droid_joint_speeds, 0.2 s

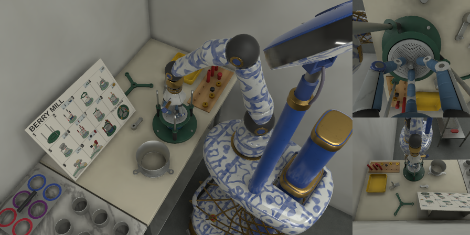R joints -40 14 -28 127 10 41 20, 392 90 101, -1 0 -100, 97 -25 -1, 27, tips 0 -21 147, 18 11 147, -18 11 146. Torso joints 556. Base. Camera -151 711 1222, 38 -44 -82, -75 -66 1

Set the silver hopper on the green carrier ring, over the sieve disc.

[-0.03, -0.06, -0.02, -0.02, -0.05, 0.07, 0.05, 0.81, 0.000, 0.000, 0.000, 0.000, 0.000, 0.000, 0.000, 0.000, 0.000, 0.000, 0.000, 0.000, 0.00]
